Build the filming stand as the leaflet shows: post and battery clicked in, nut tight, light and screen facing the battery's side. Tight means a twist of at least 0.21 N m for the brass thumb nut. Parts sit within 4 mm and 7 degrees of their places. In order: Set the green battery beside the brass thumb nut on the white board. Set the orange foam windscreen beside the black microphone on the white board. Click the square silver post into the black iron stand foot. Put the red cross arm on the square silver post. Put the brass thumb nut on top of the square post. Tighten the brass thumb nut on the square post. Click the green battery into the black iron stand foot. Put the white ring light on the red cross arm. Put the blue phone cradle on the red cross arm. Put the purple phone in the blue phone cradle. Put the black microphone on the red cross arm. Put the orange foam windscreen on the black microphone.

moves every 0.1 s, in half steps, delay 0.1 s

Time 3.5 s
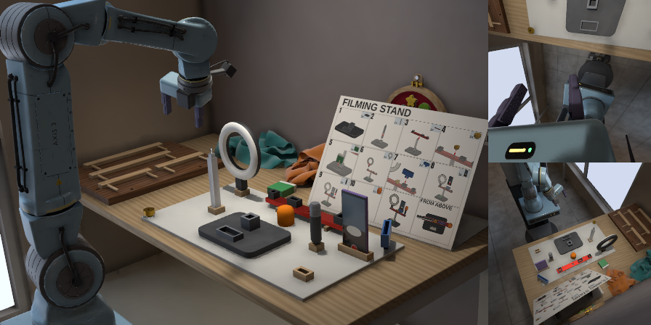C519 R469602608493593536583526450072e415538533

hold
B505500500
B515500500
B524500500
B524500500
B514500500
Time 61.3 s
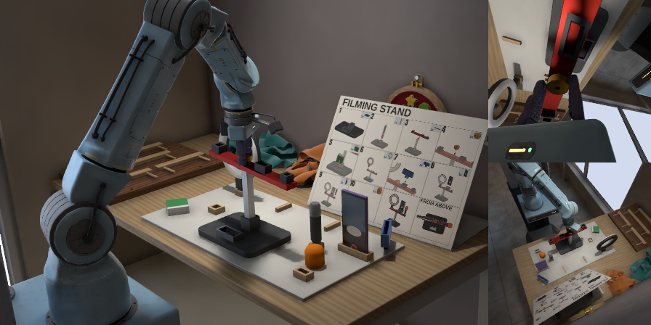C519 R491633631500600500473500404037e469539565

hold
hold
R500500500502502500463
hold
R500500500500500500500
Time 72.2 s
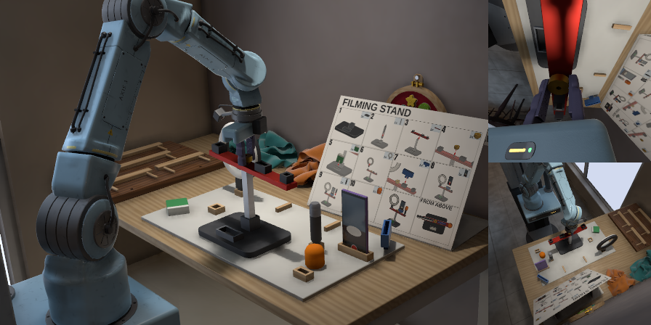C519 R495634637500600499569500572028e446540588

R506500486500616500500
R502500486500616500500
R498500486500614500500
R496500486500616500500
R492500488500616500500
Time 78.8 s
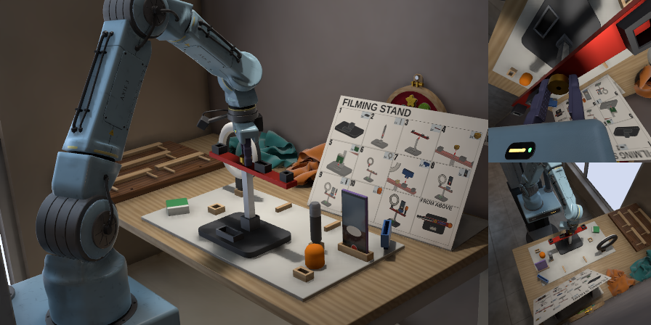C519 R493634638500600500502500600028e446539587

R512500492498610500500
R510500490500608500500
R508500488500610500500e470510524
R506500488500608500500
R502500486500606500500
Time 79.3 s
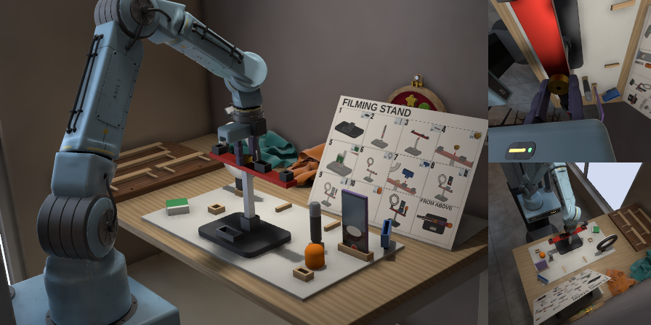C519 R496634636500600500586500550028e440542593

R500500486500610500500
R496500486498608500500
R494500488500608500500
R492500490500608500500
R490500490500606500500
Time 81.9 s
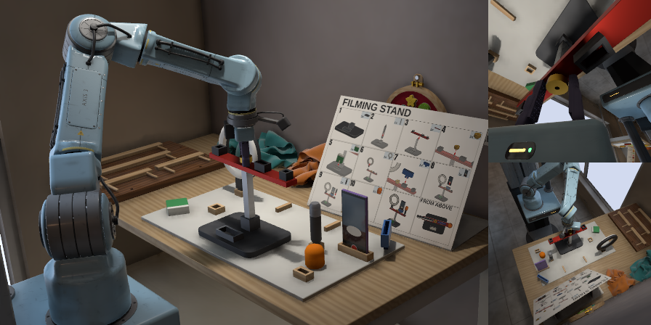C519 R493634630499600500521500402037e419555612

R514500502500408500500
R514500508500390500500
R514500510500386500500
R510500514500388500500
R508498516500386500500
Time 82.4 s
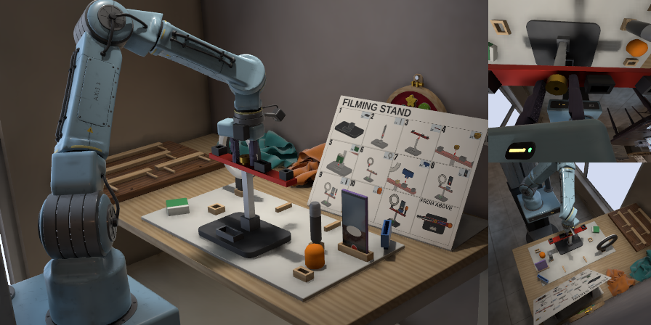C519 R496635632499600499592500462037e429547603

R506498516500386500500
R502500516500388500500
R496500516500386500500
R494500516500388500500
R490500514500388500500
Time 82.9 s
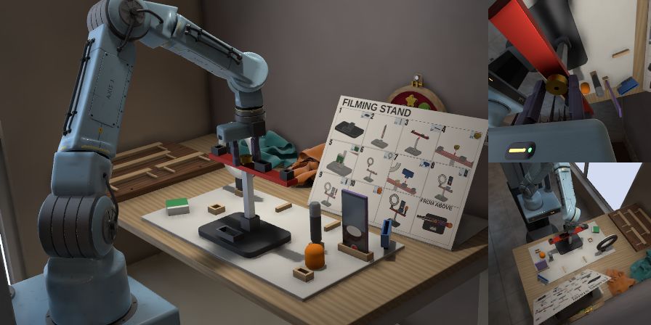C519 R496634637500600499577500563037e438543595

R488500512500388500500
R486498508500386500500
R484500506500386500500
R482500502500388500500
R482500498500386500500
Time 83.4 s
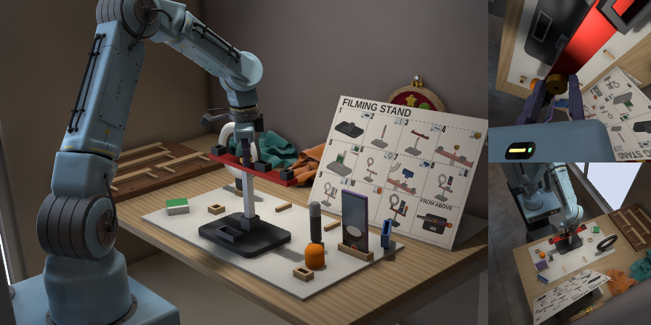C519 R492634639500600500482500598037e444540588

R484500494500386500500
R486500490500386500500
R488500488500384500500
R490500486500388500500
R494500488500400500500
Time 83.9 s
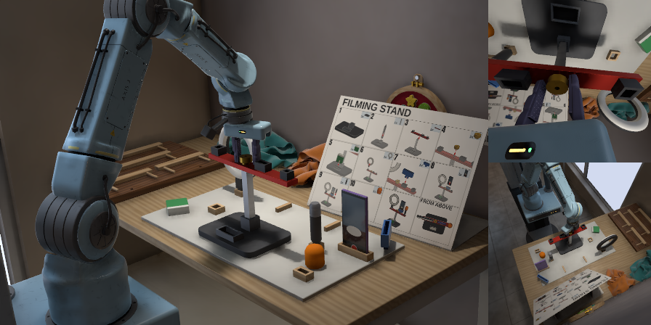C519 R488634636500600500405500531037e450537581

R502500490500422500500
R504500492500450500500
R502500496500478500500
hold
hold
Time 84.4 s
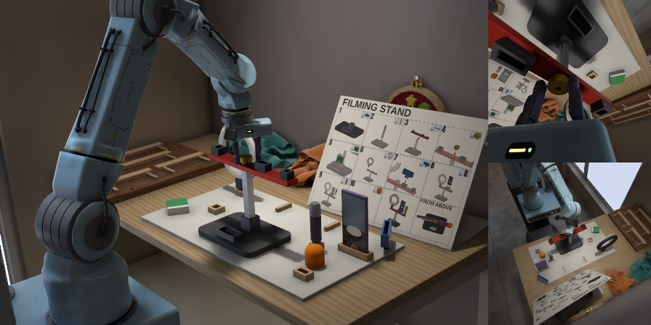C519 R489634635500600500400500491037e452536578

R500500500500500500463
hold
hold
hold
hold
hold
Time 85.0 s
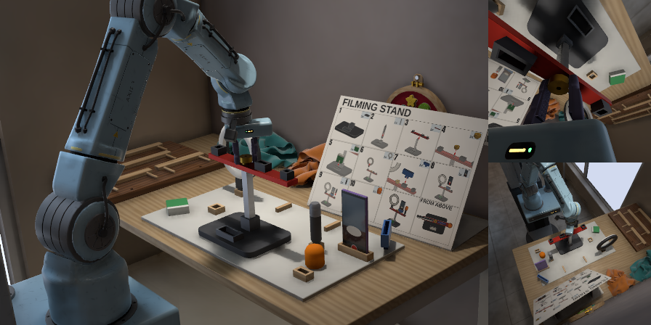C519 R489634635500600500400500491028e452536578

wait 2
R500500504500524500500
R502500506500550500500
R504500508500574500500e480504522
R506500510500594500500
R508500510500604500500
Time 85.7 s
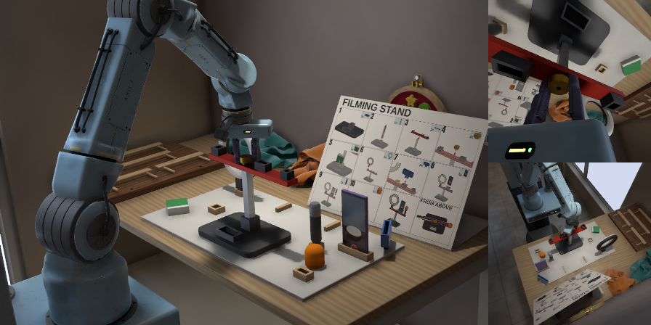C519 R489634636500600500406500533028e449537582

R510500508500606500500
R512500506498606500500
R514500504498608500500
R514500502500608500500
R514500498500608500500
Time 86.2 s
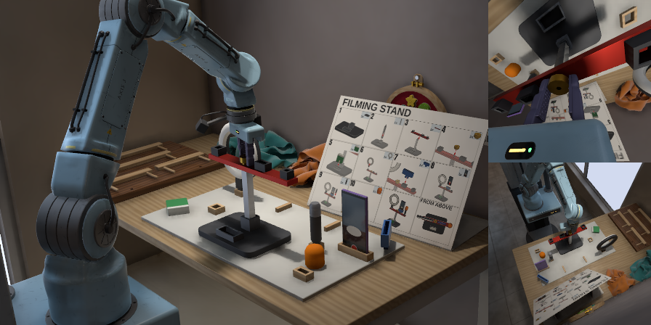C519 R492634638500600500467500595028e445539587

R514500496500606500500
R512500494500606500500
R510500492500606500500
R508500490500606500500
R506500488500608500500
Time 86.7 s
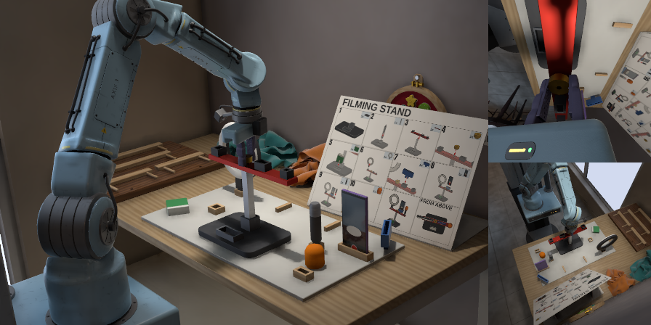C519 R495634636500600500570500572027e439542594

R504500488500602500500e470516526
R502500490500584500500
R500500494500564500500
R500500494500552500500
R500500494500546500500
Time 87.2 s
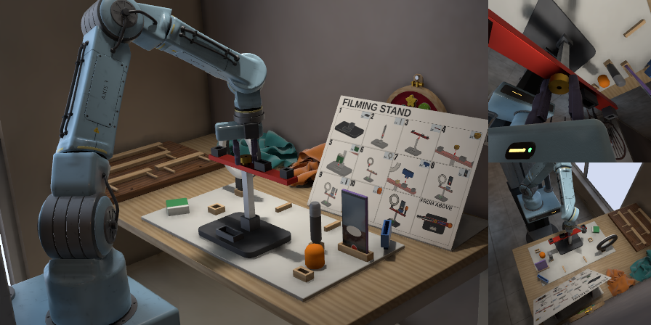C519 R496634634500600500600500500027e432545600

R500500494500546500500
R498500496500546500500
R498500496500546500500
R498500496500548500500
R498500496500548500500
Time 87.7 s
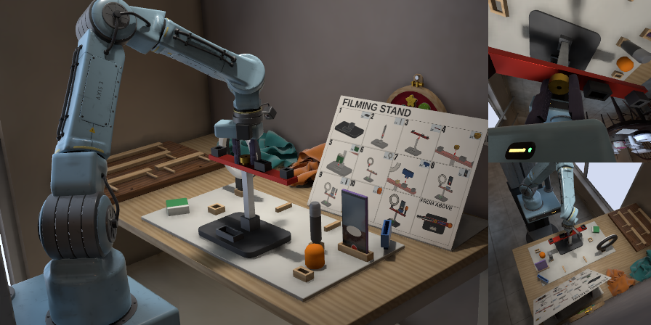C519 R495634632500600500591500459027e428547603

R498500496500546500500
R498500498500530500500
hold
hold
hold
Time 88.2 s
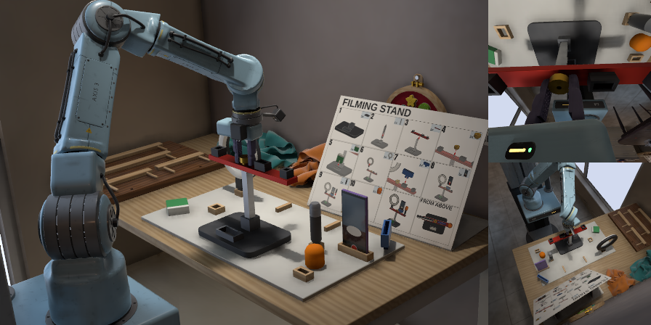C519 R495634632500600500578500438027e426549605

hold
R502500500500502500540
R502500498500502500540
R502500498500502500540
R502498498500502500531
R502488498
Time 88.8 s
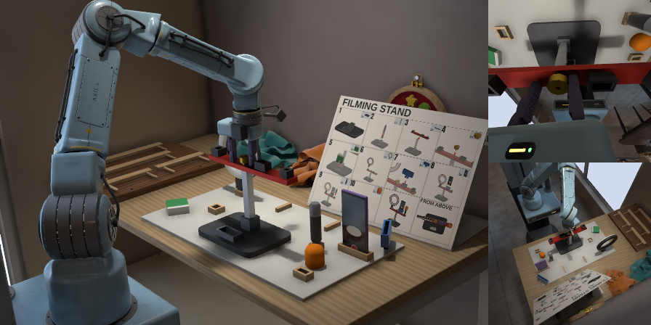C519 R495634631500600500578500437060e426549605

R502478498
R498464500502498502500
R490458504506494502500
R466468512514486502500
R440486524520480502500
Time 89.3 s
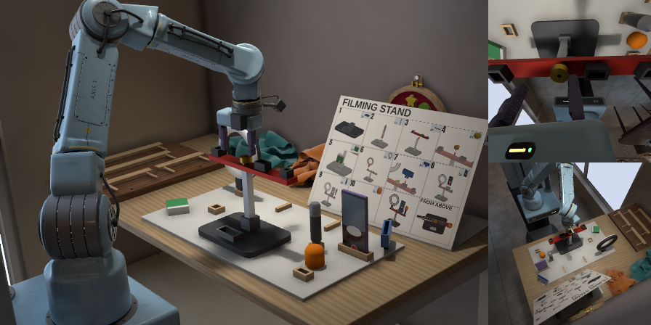C519 R494626632499600503580503439070e424543598

R422506532524476502500
R412522538526474500500
R410534542530472500500
R414544542532470498500
R428552540532472496500
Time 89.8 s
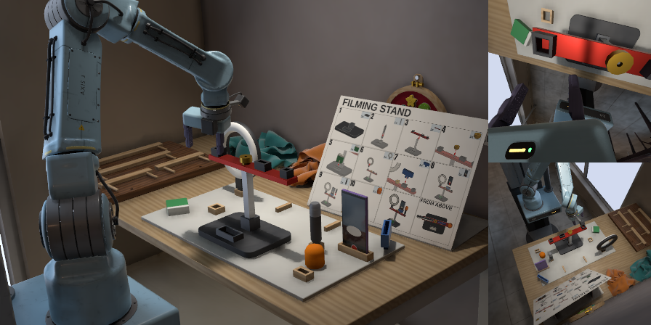C519 R472631642494596527591516463070e418536589

R438554540532474496500
R454554538530474494500
R468550534528476494500
R474550532528480494500
R478548532528480492500
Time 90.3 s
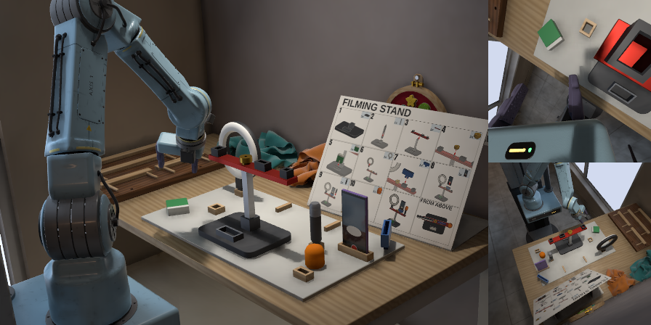C519 R458645652490586550598517490070e424539592

R486550534526480490500
R492550536526482490500e494552566
R494552540528482490500e482568578
R496554548530482488500e488576578
R502556550530482486500
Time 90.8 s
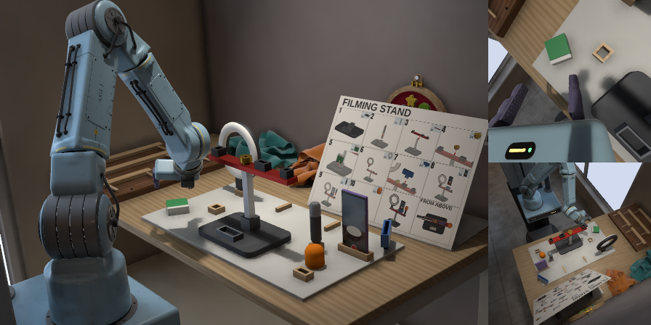C519 R454659661487573568599508510070e423554610

R502546540520488490500
R500528524
R498512508
hold
R500500500
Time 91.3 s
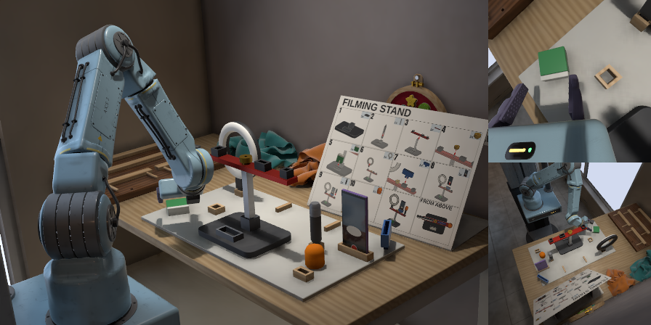C519 R454667669486565575598501518070e424563617

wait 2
R498506504
R498514510
R494528518500498500500
R492536522500498498500
R492538524
